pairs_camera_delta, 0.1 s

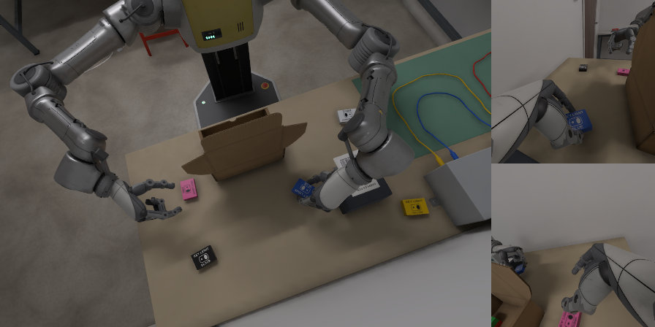R -191 91 701, 81 -8 58, 33 88 -34, 33, tips 13 16 134, 17 85 135, 7 47 80, -11 43 71. L 162 72 718, -31 8 95, 55 -80 24, 23, tips 14 -23 134, 16 -76 135, 7 -47 72, -11 -44 63. Base. Camera 765, -9 -35 -93

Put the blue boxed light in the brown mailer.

R: position x=+15 y=+54 z=-13 rotation rx=-0.7 ry=-1.9 rz=-0.2 grip=-1 thumb thumb_x=+0 thumb_y=+0 thumb_z=+0 middle middle_x=+0 middle_y=+0 middle_z=+0 ring ring_x=+0 ring_y=+0 ring_z=+0 | L: position x=+0 y=+0 z=+0 rotation rx=+0.0 ry=-0.1 rz=+0.0 grip=-15 thumb thumb_x=+1 thumb_y=-11 thumb_z=-2 index index_x=+1 index_y=+11 index_z=-2 middle middle_x=+0 middle_y=+0 middle_z=-3 ring ring_x=+0 ring_y=-1 ring_z=-2 | base forward=+0 left=+0 turn_left=+0.0
